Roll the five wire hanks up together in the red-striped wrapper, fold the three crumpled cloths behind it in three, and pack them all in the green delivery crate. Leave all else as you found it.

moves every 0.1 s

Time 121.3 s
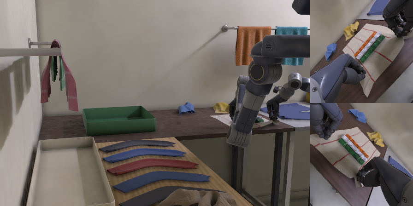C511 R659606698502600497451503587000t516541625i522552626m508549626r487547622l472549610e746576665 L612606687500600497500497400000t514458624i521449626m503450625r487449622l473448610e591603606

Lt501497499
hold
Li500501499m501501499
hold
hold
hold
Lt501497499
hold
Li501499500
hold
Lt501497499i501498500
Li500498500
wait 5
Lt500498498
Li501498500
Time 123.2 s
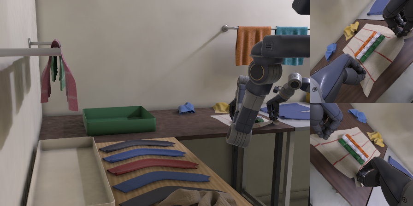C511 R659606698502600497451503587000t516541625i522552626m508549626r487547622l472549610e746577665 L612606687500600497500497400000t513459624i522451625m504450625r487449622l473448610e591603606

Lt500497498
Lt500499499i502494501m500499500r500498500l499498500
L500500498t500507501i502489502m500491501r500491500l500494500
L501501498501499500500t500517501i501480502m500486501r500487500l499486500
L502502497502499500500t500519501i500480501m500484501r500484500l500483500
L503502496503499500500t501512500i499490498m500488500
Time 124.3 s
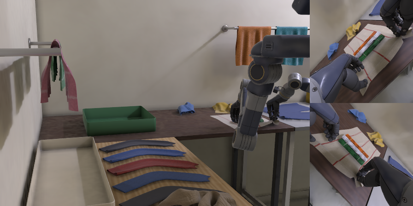C511 R659606698502600497450503587000t516541625i522552626m508549626r487547622l472549610e746577665 L614608686500600502504502400033t514478624i522429626m504430625r487430622l472428609e596606600

hold
L500500499t501499500i499501500
hold
hold
L500500499
hold
L501500499
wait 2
L500500499
hold
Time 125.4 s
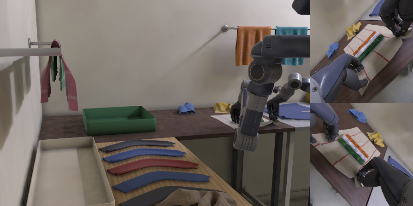C511 R659606698502600497451503587000t516541625i522552626m508549626r487547622l472549610e746577665 L614609685500600503504503400031t515476624i521430626m504430625r487430622l472428609e596606599

hold
L500500499
L500501499
L500503499
L500504499
L500505499
L500505499
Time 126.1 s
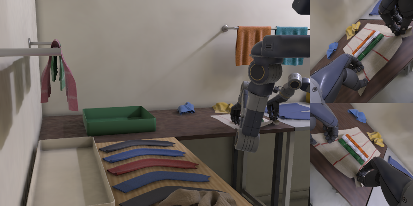C511 R659606698502600497450503587000t516541625i522552626m508549626r487547622l472549610e746577665 L614611685500600503504503400031t515476624i521430626m504430625r487430622l472428609e597606597

L500505499
L500504499
L499503499
L499503499
hold
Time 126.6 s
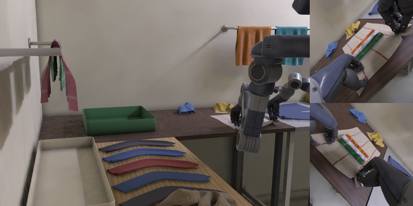C511 R659606698502600497451503587000t516541625i522552626m508549626r487547622l472549610e746576665 L614612685500600503504503400031t515476624i521430626m504430625r487430622l472428609e598606596

L500503500
hold
hold
Lt500496500i500506499m500504500r500505500l500504500
Li500507500m500505500l500505500
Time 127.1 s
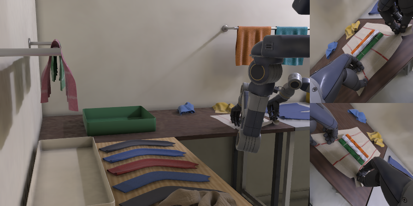C511 R659606698502600497451503587000t516541625i522552626m508549626r487547622l472549610e746577665 L614612685500600503504503400028t515476624i521433625m504432625r487432622l472430610e598606596

Lt500495500m500505500r500506500l500505500
Lt500495500i500505500m500505500r500506500l501506500
Lt500495500i500506500m500505500r500506500l501506500
Lt500495500i500506500m500505500r500506500l500506500
Lt500494500i500506500m500505500r500506500l500506500
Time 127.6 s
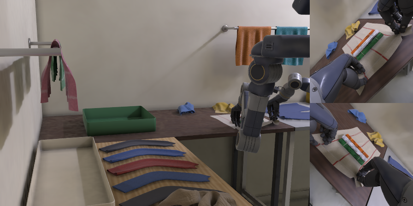C511 R659606698502600497451503587000t516541625i522552626m508549626r487547622l472549610e746577665 L615612685500600503504503400016t515473625i521442626m504440625r487442622l472439610e598606596

Lt500493500i500507500m500505500r500506500l500506500
Lt500493500i500507500m500505500r500506500l500506500
Lt501492500i500507499m500505500r500506500l500506500
L499504500t501492499i500506498m500505500r500506500l500506500
Lt501491499m500506500r500505499l500505499
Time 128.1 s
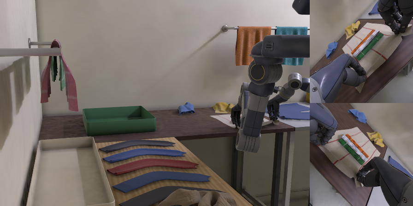C511 R659606698502600497451503587000t516541625i522552626m508549626r487547622l472549610e746577665 L614612685500600503504503400002t515466625i521451625m504448626r487450622l472448610e598606596

Lt500491499m500506499
Lt500495499i500501500m500501500
Lt501490497i500505498m500501499
Lt501486495i499508497m500502498
Lt501486496m500503499
hold
hold
Lt502487496
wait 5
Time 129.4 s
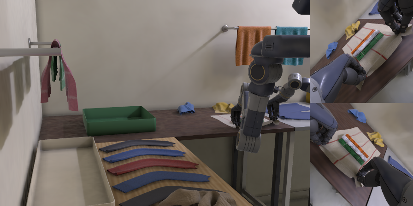C511 R659606698502600497451503587000t516541625i522552626m508549626r487547622l472549610e746577665 L614612685500600503504503400000t514462625i521449626m504452625r487453621l472451609e598606596

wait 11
L499503499
L499502499
L499500500499500501500
L499497501
L499494501498500500500
L500492500498501500500
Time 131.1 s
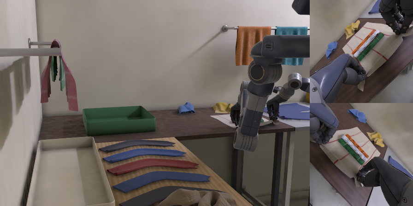C511 R659606698502600497450503587000t516541625i522552626m508549626r487547622l472549610e746577665 L614610686500600501504501400000t514462625i521449626m504452625r487453621l472451609e596606599

L500491500498501500500
L499491501498500500500
L499493501498500499500
L499494501498501499500
L500495500
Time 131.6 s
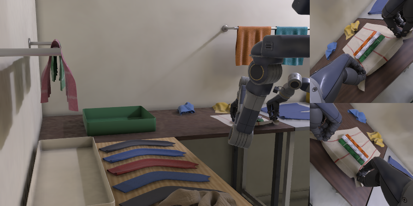C511 R659606698502600497451503587000t516541625i522552626m508549626r487547622l472549610e746577665 L614607686500600497503497400000t514462625i521449626m504452625r487453621l472451609e592604605

hold
hold
L500499499
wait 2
R500499500 L499499500499500500500
R499497501499500500500 L499497501
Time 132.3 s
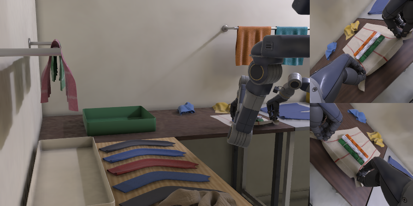C511 R659606698502600497451504587000t516541625i522552626m508549626r487547622l472549610e746576665 L614606687500600496503496400000t514462625i521449626m504452625r487453621l472451609e592603607

R498495502 L499495503499500500500
R498494503498500499500 L498493504498500500500
R498492506498500498500 L498492505497501500500
R498491507498500498500 L498492506497501500500
R497491507498500499500 L498491506497501500500
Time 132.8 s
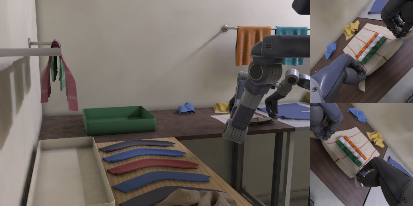C511 R658602701504600493451508587000t516541625i522552626m508549626r487547622l472549610e743573670 L613602690500600491502491400000t514462625i521449626m504452625r487453621l472451609e588600614

R497491507497500499500 L497491507497501500500
R497492508497500498500 L497492508497500500500
R497493509497500498500 L498494509497500500500e491489517
R497494509497500498500 L498495509496500500500e492488516
R497495510497500498500 L497495510496500500500
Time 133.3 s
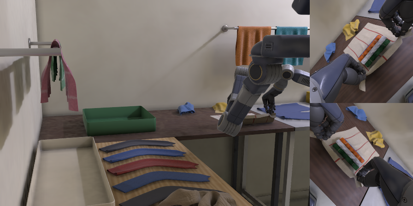C511 R656598706508599487451515586000t516541625i522552626m508549626r487547622l472549610e739569675 L611599694500599485501485401000t514462625i521449626m504452625r487453621l472451609e584595623

R497496510497500498500 L497495511496500500500
R497496510496500498500 L497496510496500500500
R497496511496500498500 L498497510496500500500
R497497511497500498500 L497497511497500500500
R497498510497500498500 L497498511496500500500
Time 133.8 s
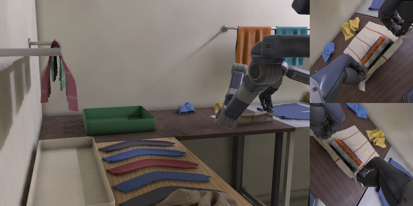C511 R654597712512597480452523585000t516542625i522552626m508549626r487547622l472549610e734565679 L609597701500597477501477403000t514462625i521449626m504452625r487453621l472451609e583589631

R497500510496500498500 L497500510496500500500
R497501511496500498500 L498502511496500500500
R497502511497500498500e491491507 L497502511496500500500
R497502511497500498500 L497502511496500500500
R497502511496500498500 L498502510496500500500
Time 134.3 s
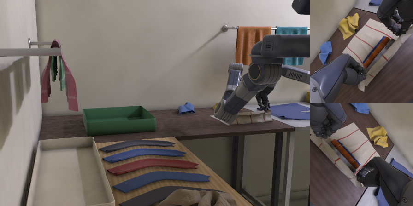C511 R653598718516595473453531583000t516542625i522552626m508549626r487547622l472549610e729561683 L608598707500595469501469405000t514462625i521449626m504452625r487453621l472451609e583584637

R497503510496500498500 L498503510496500500500
R497504510496500498500 L497504510496500500500
R497505509496500498500 L497505509496500500500
R497505509497500498500 L498506509496500500500
R498505508497500498500 L498505508496500500500
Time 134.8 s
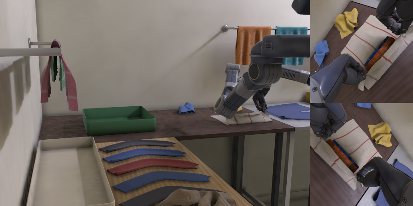C511 R651600723519592467454538580000t516542625i522552626m508549626r487547622l472549610e723559685 L607600712500592462501462408000t514462625i521449626m504452625r487453621l472451609e584579642

R498504506498500498500 L499504506497500500500
R499503504499500499500 L499502504498500500500
R499501503499500499500 L499501502
R500500501 L500500501
L500500500
